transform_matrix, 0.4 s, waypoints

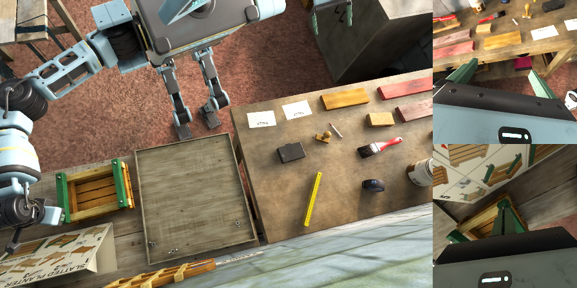R 489 -647 131, 1 0 -100, -49 -87 0, 2. L 254 520 183, 81 -11 -58, -39 -84 -39, 110. Base. Camera 730 -250 964, -28 17 -94, 44 90 3
right matrix: 0.870 -0.493 0.011 0.489 -0.493 -0.870 -0.002 -0.647 0.010 -0.003 -1.000 0.131; gripper: 0.002
left matrix: 0.439 -0.387 0.811 0.254 -0.536 -0.837 -0.110 0.520 0.721 -0.386 -0.575 0.183; gripper: 0.110
base: 0.000 0.000 0.000

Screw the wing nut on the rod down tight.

right matrix: 0.618 -0.786 0.019 0.488 -0.786 -0.618 -0.001 -0.646 0.013 -0.014 -1.000 0.124; gripper: 0.000
left matrix: 0.440 -0.388 0.810 0.255 -0.536 -0.837 -0.109 0.520 0.720 -0.386 -0.576 0.183
